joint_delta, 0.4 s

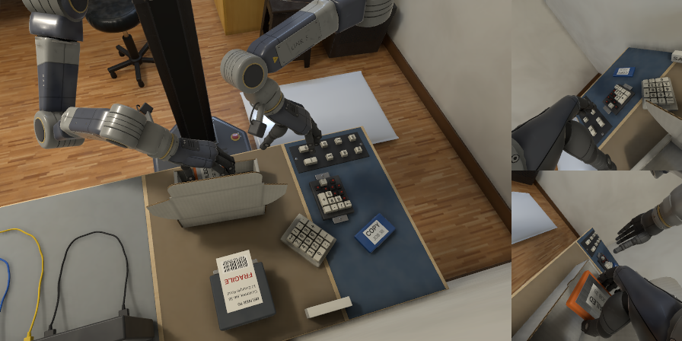R joints 25 44 -58 99 61 -77 -46, 459 24 106, 27 10 -96, -3 99 10, 70, tips 15 6 124, 21 91 125, 3 91 125, -12 91 122, -28 87 109. L joints 38 98 -95 105 73 -108 140, 457 220 154, 3 -6 -100, -27 -96 5, 96, tips 15 12 123, 21 -106 124, 4 -106 125, -13 -107 122, -28 -104 102. Torso joints 543. Base. Camera 812 36 768, -45 13 -88, 26 97 2

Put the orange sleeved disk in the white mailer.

R442525492467431505600485t500533495i499479499m500490499r501495500 L500500500501500500501500
